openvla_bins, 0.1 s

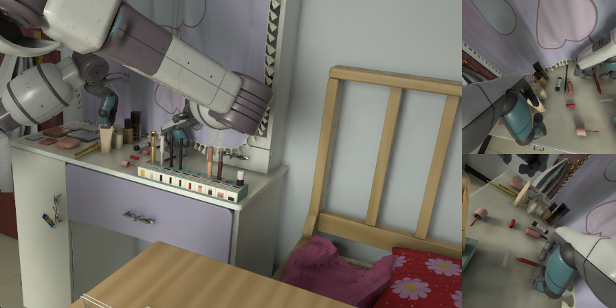R -188 5 1598, 0 91 42, -70 -30 65, 6, tips 24 39 133, 26 77 135, 9 55 93. L -391 -86 1495, -8 94 33, 3 33 -94, 8, tips 24 -38 133, 26 -78 135, 9 -54 93. Base. Camera 551, 8 -94 -33

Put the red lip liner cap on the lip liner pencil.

128 129 129 128 128 128 12 128 128 128 128 128 128 128 128 128 128 128 128 128 128 128 16 128 128 128 128 128 128 128 128 128 128 128 128
